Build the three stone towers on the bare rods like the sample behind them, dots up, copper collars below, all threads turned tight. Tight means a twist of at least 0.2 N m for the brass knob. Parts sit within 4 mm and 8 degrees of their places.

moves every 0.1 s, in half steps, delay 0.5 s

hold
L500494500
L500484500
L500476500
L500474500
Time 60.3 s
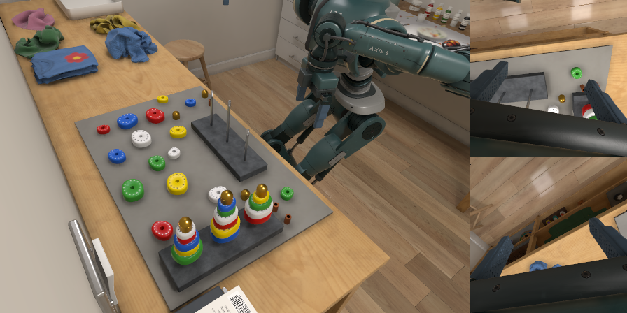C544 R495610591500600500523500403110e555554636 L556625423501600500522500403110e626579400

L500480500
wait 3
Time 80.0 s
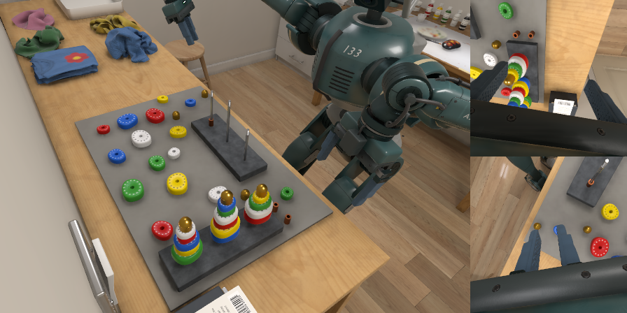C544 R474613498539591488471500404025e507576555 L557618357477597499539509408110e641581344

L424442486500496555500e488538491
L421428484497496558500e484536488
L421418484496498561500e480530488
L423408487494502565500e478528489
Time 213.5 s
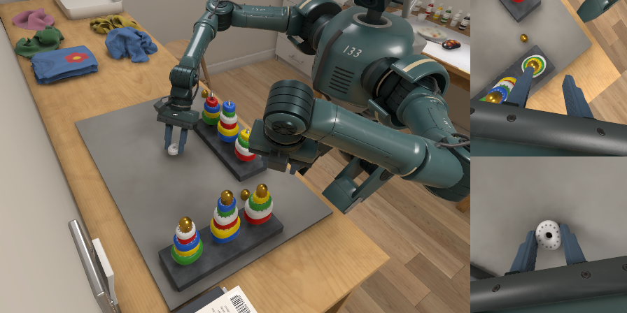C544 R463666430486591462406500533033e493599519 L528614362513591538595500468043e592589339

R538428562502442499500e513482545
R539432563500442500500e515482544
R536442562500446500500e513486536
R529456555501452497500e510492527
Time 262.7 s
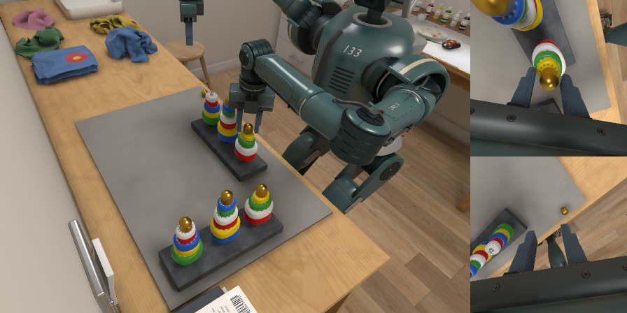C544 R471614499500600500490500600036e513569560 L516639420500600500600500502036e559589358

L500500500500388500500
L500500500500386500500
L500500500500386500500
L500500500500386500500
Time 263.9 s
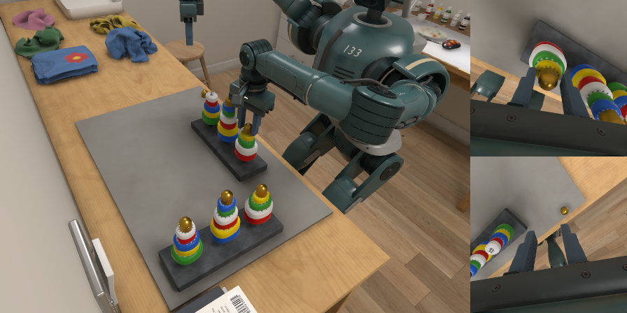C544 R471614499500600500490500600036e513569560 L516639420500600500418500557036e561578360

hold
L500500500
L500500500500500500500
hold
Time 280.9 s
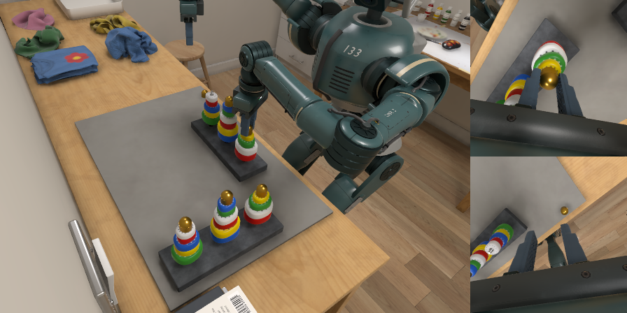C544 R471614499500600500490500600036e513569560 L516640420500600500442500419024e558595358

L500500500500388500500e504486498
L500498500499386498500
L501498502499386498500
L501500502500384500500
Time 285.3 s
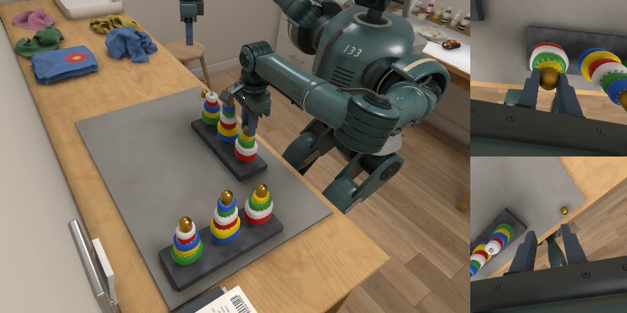C544 R471614499500600500490500600036e513569560 L517640420500600500466500594024e560584359

L498502501503614501500
L498502501501614502500e498506501
L498502501501616502500
L499502503501614502500
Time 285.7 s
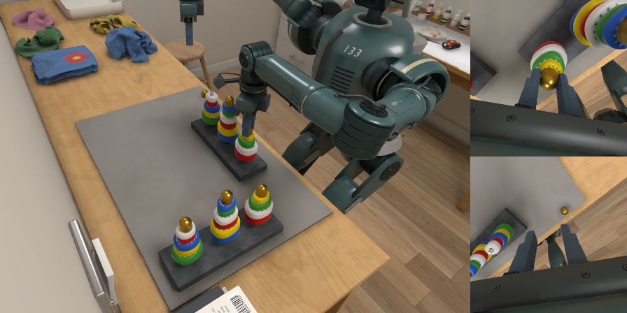C544 R471614499500600500490500600036e513569560 L517641420500600499548500588024e559587358

L498502501500614500500
L498502501500616500500
L498502501500610500500
L498502501500586500500
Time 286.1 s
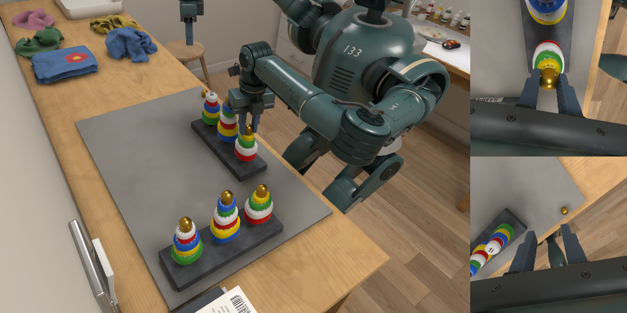C544 R471614499500600500490500600036e513569560 L517641420500600500598500522024e559589358

L500500500500488500500
hold
hold
hold
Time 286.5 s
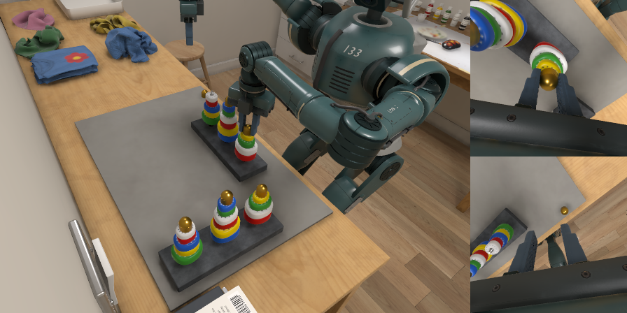C544 R471614499500600500490500600036e513569560 L517641420500600500582500443024e559592358

hold
L500500500500500500511
hold
hold
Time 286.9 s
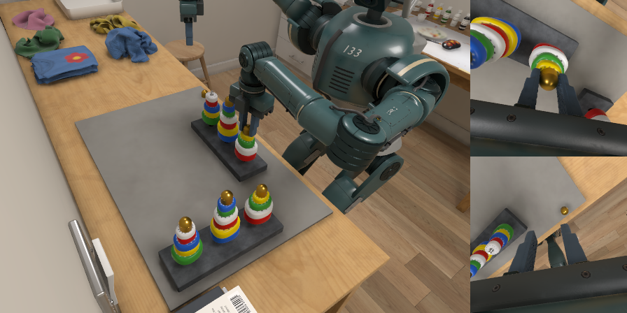C544 R471614499500600500490500600036e513569560 L517641420500600500573500432025e558593358

hold
L500498500
L500484500
L500464500
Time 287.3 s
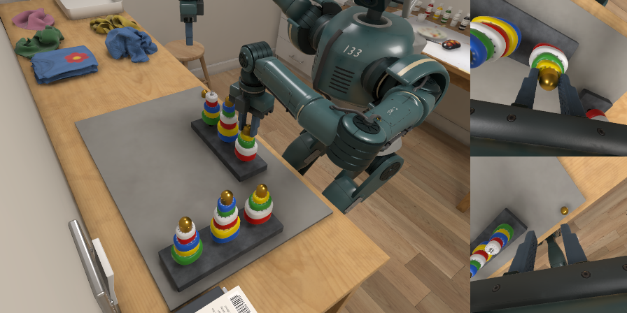C544 R471614499500600500490500600036e513569560 L517641420500600500573500432034e558593358

L500432500
L500410500
L500418500e503456510
L500446500e506458508
L500472500e506472503
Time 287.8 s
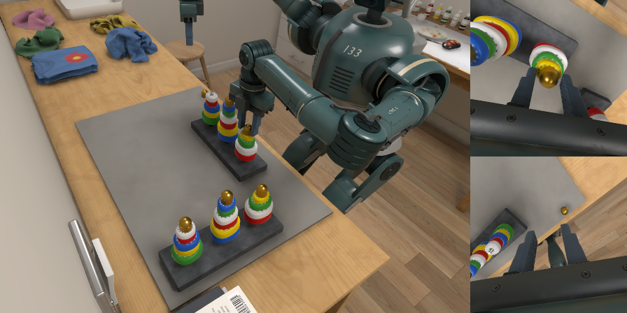C544 R471614499500600500490500600036e513569560 L517638420500600500573500432035e558592358

hold
hold
hold
hold
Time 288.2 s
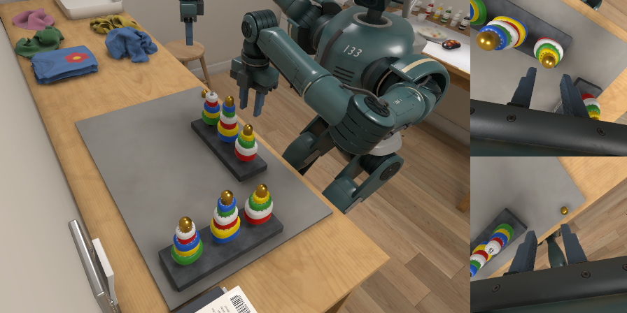C544 R471614499500600500490500600036e513569560 L517622420500600500573500432035e559584360

B500500499
B500500491
B501500474
B501501456
B502501446
B502501445
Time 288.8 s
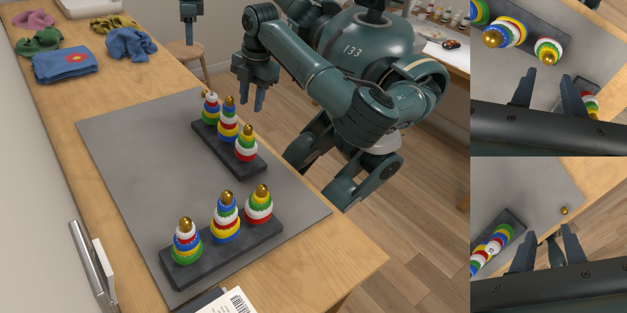C544 R471614499500600500490500600036e513569560 L517620420500600500573500432035e559581360

B501501453
B501500469
hold
hold
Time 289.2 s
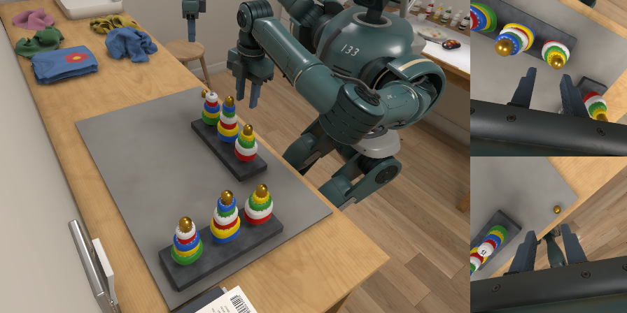C544 R473614508500600500497500600036e520569565 L513620426500600500568500427035e552581363

hold
hold
hold
hold
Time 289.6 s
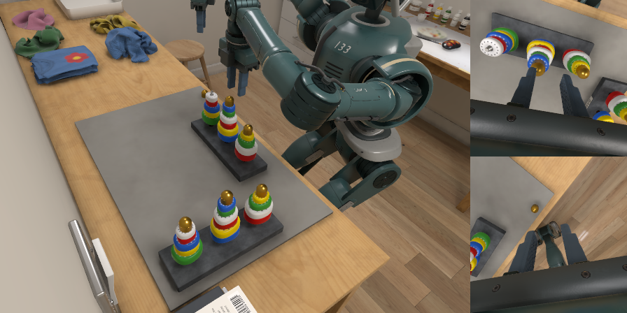C544 R479614525500600500511500599036e533569576 L507620439500600500558500418035e537581371

hold
R501506497500488500500 L500490484
R502516495500474500500 L498482462e523482476
R503532489500454500500 L497478427e544478451
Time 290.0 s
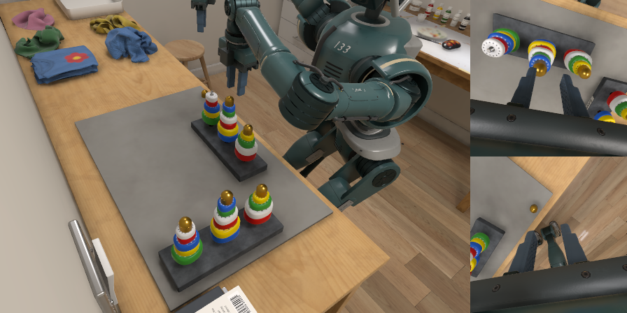C544 R479614525500600500511500599036e533569576 L507620439500600500558500418035e537581371

R503544485500436500500 L496480395e557494433
R502552483500426500500 L496486375e565510427
R504558482499422498500 L497492368e572504432
R504560482499420498500 L496496366e574504440
R504560482500418500504 L495498369
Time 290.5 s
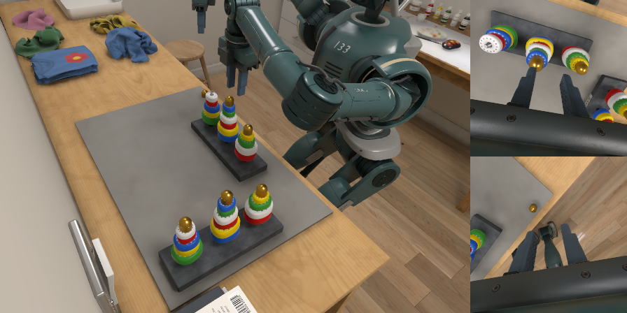C544 R479615525500600500502500600036e533569576 L507618435500600500558500418035e539579369

R504560482500418500500 L496502378
R504558482497420499500 L497502393
R504558482497420499500e486520496 L497502422
R505560484500420500500e484520491 L497504452
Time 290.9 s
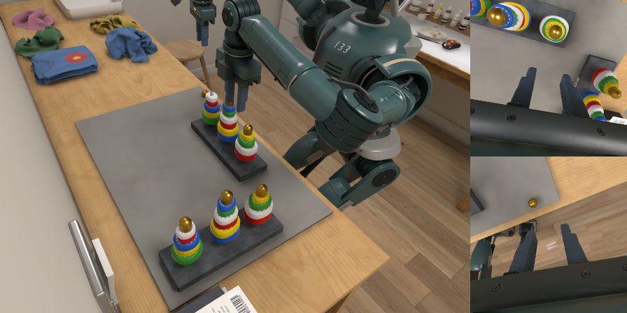C544 R480626521500600500452500588036e530574576 L506615410500600500558500418035e553579354

R504562482500420500500e484520491 L498504479
R504562482500420500500e483524489
R503554485498428501500e485522490 L500498500
R502548487498438501500e490518494
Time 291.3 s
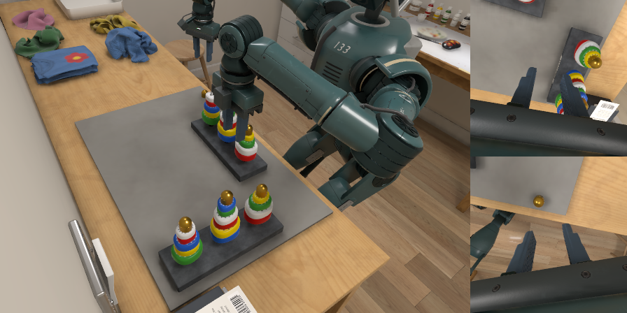C544 R480639517500600500411500545040e527580576 L505615384500600501558500418035e565583344

R501536490500456500500
R502524495500472500500
R501510497
R500502500500496500500
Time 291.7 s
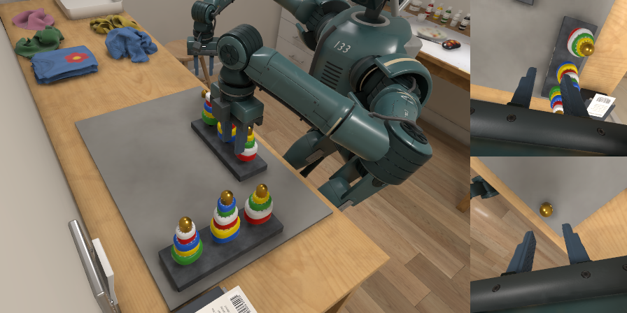C544 R481652514500600501401500487040e523584573 L505615377500600500558500418035e567584343

hold
hold
hold
hold
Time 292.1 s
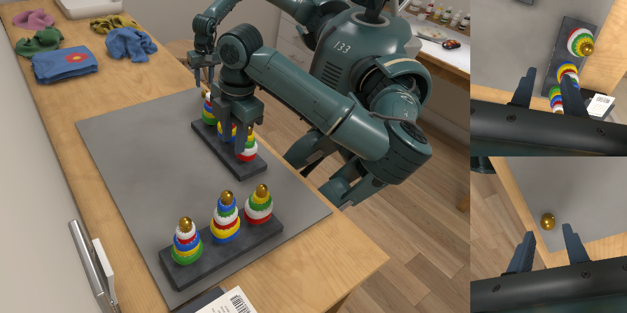C544 R481660512500600500411500454040e521587572 L505615377500600500558500418035e567584343

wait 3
R501516502
R502532504
R502542504
R501542502
R502534499
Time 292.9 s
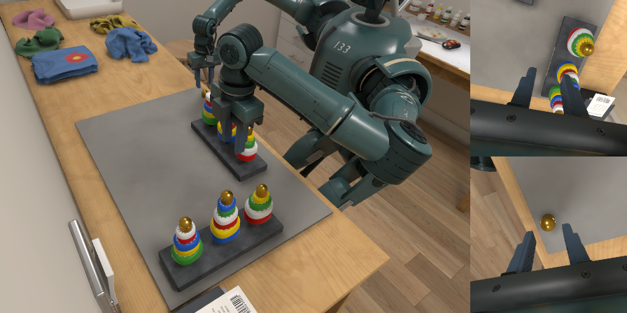C544 R481661512500600500412500452040e521588572 L505615377500600500558500418035e567584343

R502520499500500500461
R500508500
hold
hold
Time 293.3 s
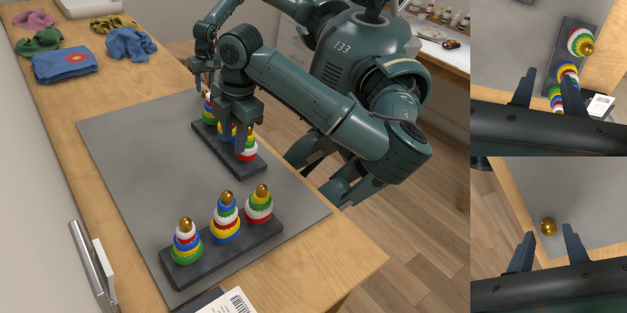C544 R481666512500600500412500452040e520590572 L505615377500600500558500418035e567584343

R500500500
hold
R500498500
R499482498500498500500
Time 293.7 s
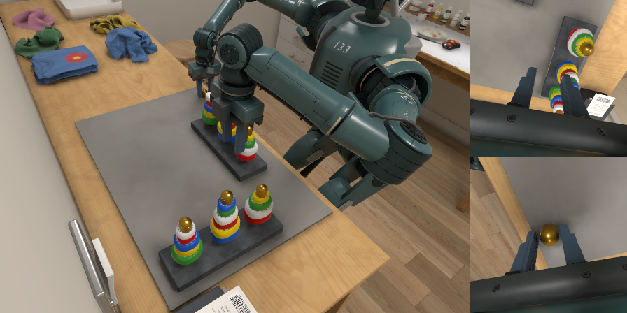C544 R482671512500600500412500452028e520592571 L505615377500600500558500418035e567584343

R501460493500492500500
R502438474500474500500
R503428455500454500500
R504428439500440500500e483464464
R505432434499432498500
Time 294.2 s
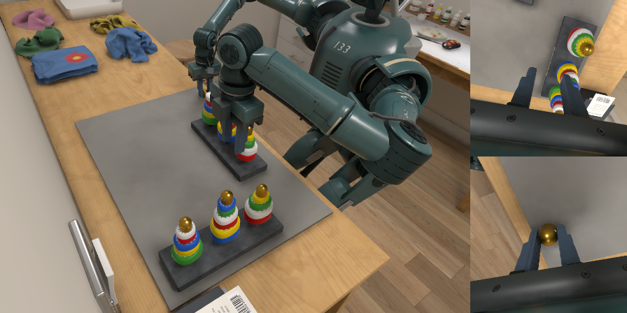C544 R482671512500600500412500452025e520592571 L505615377500600500558500418035e567584343

R505438429499430498500
R505444429500428500500
R505448429500426500500
R507450428500426500500
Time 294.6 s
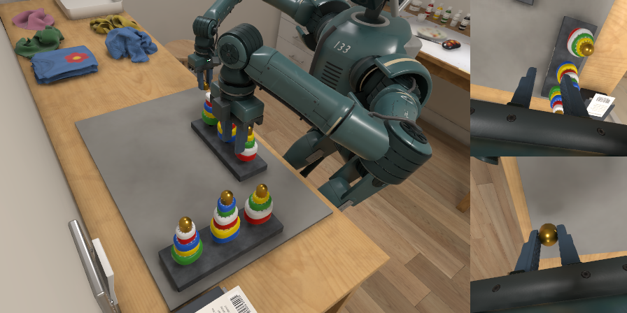C544 R482658505500600500426500432025e519588569 L505615377500600500558500418035e567584343

R506452426498426501500e482480441
R506454426498424501500e485480438
R506456426500424500500e487486437
R507460428500426500500e487490434
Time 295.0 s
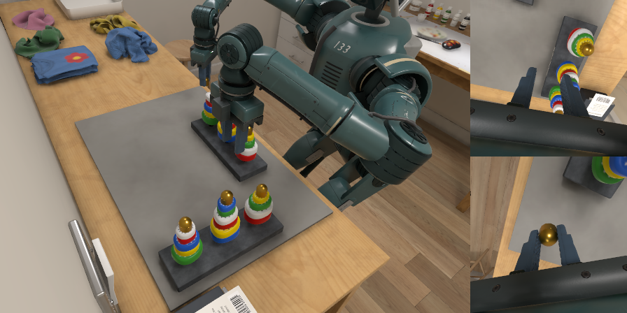C544 R483645490500600501471500404025e514582559 L505615377500600500558500418035e567584343

R506466431500430500500e489492438 L500500500
R505474438499436498500e492496443
R503488455499454498500
R502498474498472501500
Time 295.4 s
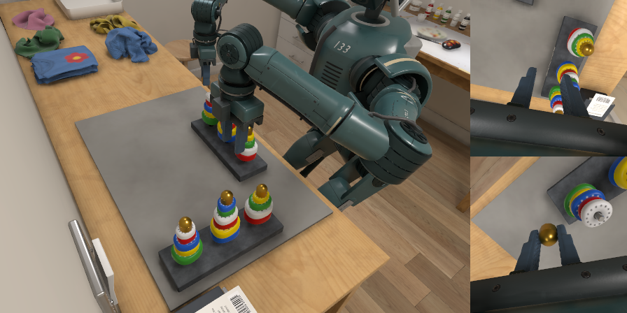C544 R485634475500600500526500403025e510578546 L505615377500600500558500418035e567584343

R501500488498486501500
hold
R500500500
hold
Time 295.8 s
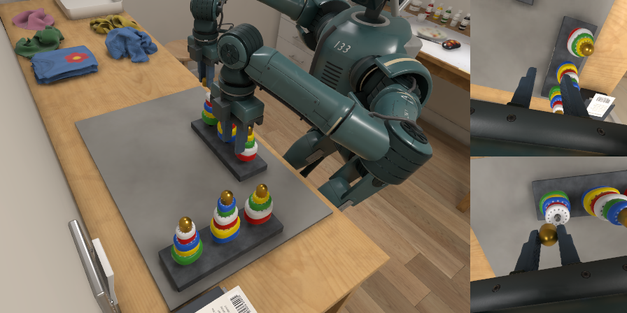C544 R486628461501600500569500427025e508576533 L505615377500600500558500418035e567584343

hold
R505502502
R511504503
R515506508
R516508509
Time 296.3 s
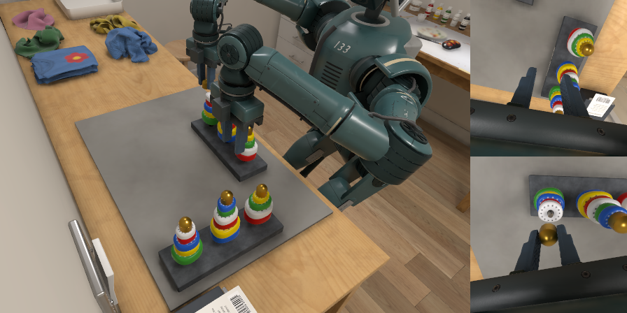C544 R486628458500600500575500434025e507577530 L505615377500600500558500418035e567584343

R513512507
R508516502
R503518501
R501520502
R500518500
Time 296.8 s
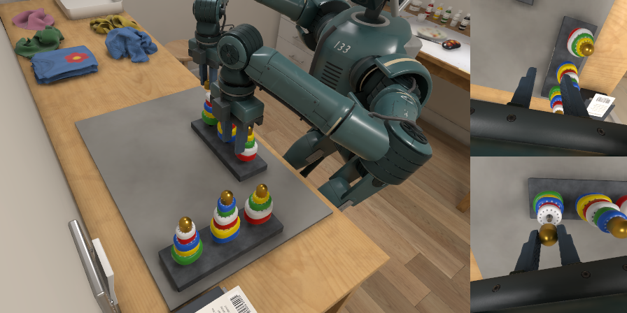C544 R488629459500600500575500434025e507577531 L505615377500600500558500418035e567584343

R500512500
R500506500
hold
hold
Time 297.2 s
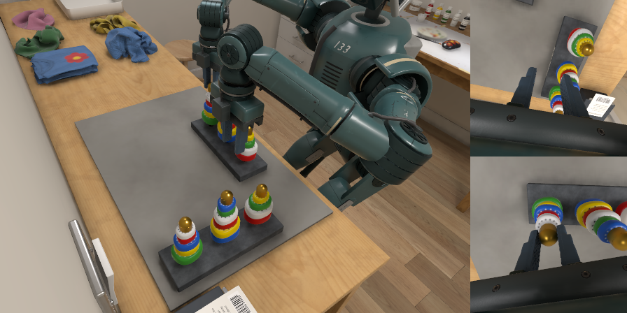C544 R490632460500600500575500434025e507578533 L505615377500600500558500418035e567584343

R500506500500528500500
R500506500502560499500
R500506500502588499500e505484497
R500506500500606500500
R500506500500614500500
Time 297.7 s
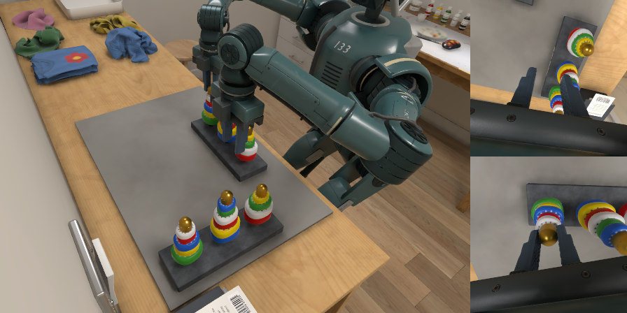C544 R490634460500600500575500434025e507579533 L505615377500600500558500418035e567584343

R500506500502614499500e506480494
R500506500502616499500
R500506500500618500500
R500506500500616500500e510478493
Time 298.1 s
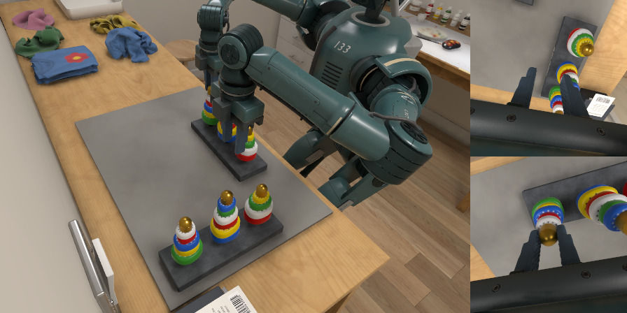C544 R490634460500600500545500411025e507578532 L505615377500600500558500418035e567585343

R500506500502616499500
R500506500502616499500
R500506500500616500500e510474490
R500506500500616500500
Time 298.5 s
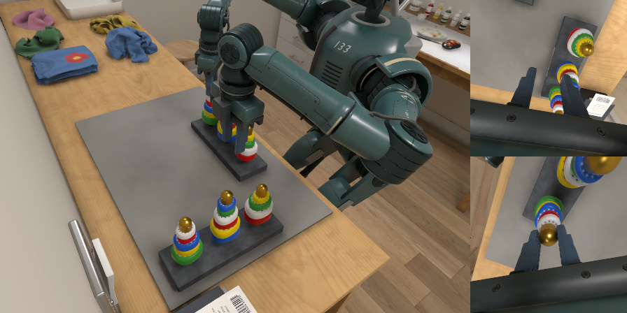C544 R490634460500600500463500407025e509573532 L505615377500600500558500418035e567584343

R500506500502618499500
R500508500502616499500e514474483
R500508500502616499500e517470482
R498508501503616501500
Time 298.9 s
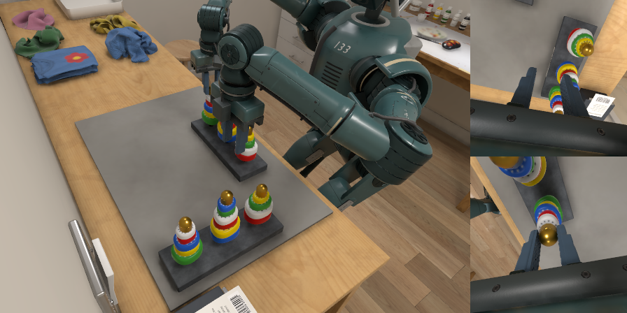C544 R490634460500600500406500467025e511569531 L505615377500600500558500418035e567585343

R498508501503616501500
R498508501502618499500
R498508501502618499500
R498508501503616501500
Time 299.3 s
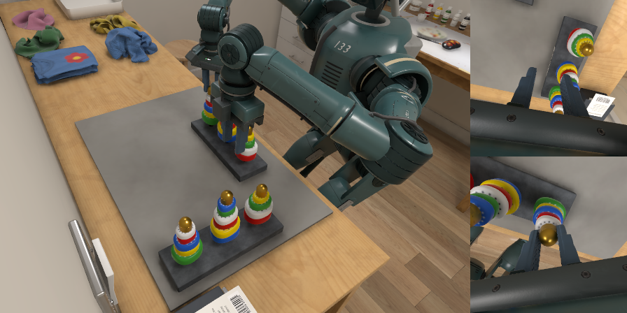C544 R490634460500600500413500548025e514563529 L505615377500600500558500418035e567584343

R498508501503616501500e511488487
R498508501503618501500e502498495
R498508501502616499500e497504499
R499508503502614499500e504494491
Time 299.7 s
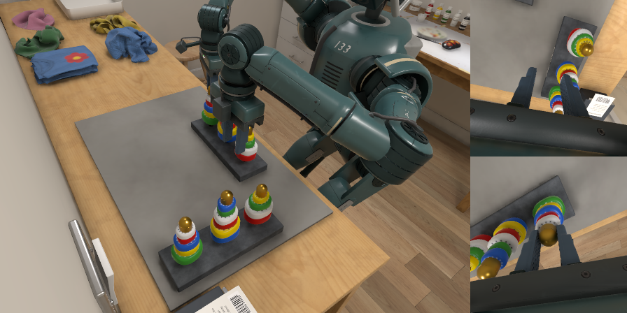C544 R490634460500600500479500598025e518557525 L505615377500600500558500418035e567584343

R499508503502614499500e515484481
R499508503502598499500e517480477
R499508503502572499511e515486481
R499508503502516499500e502500495
